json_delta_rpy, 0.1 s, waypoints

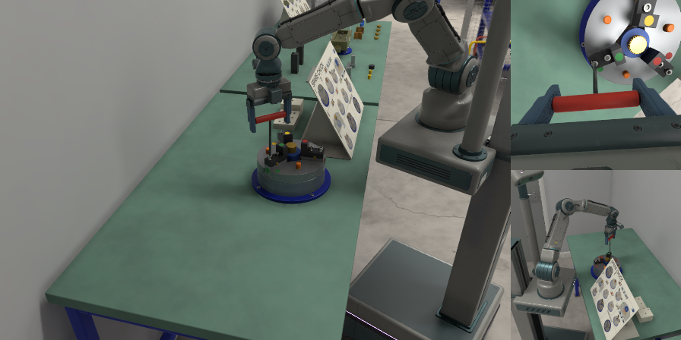R 371 477 1079, -1 0 -100, -41 -91 1, 95. Base. Camera -357 1366 1679, 56 -62 -55, -76 -65 -4

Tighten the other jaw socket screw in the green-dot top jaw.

{"arm": {"position": {"x": 0.9, "y": 1.9, "z": -0.2}, "rotation": {"roll": 0.5, "pitch": -0.2, "yaw": -27.3}, "grip": 0.77}, "base": {"forward": 0.0, "left": 0.1, "turn_left": 0.0}}
